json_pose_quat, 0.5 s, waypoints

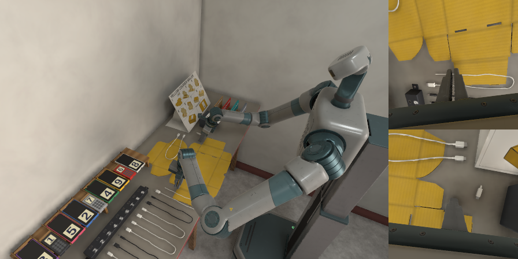R 691 -169 15, 34 1 -94, 4 -100 0, 0. L 644 252 46, 21 1 -98, -98 -4 -21, 6. Base. Camera 253 928 1096, 31 -70 -64, -91 -42 2
{"right": {"position": [0.691, -0.169, 0.015], "rotation": [0.004, -0.985, -0.017, -0.174], "gripper": 0.000}, "left": {"position": [0.644, 0.252, 0.046], "rotation": [0.078, -0.717, 0.689, -0.072], "gripper": 0.006}, "base": [0.000, 0.000, 0.000]}

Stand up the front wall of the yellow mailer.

{"right": {"position": [0.690, -0.169, 0.011], "rotation": [0.003, -0.985, -0.020, -0.174]}, "left": {"position": [0.670, 0.241, 0.014], "rotation": [0.090, -0.715, 0.688, -0.082], "gripper": 0.000}, "base": [0.000, -0.001, 0.000]}
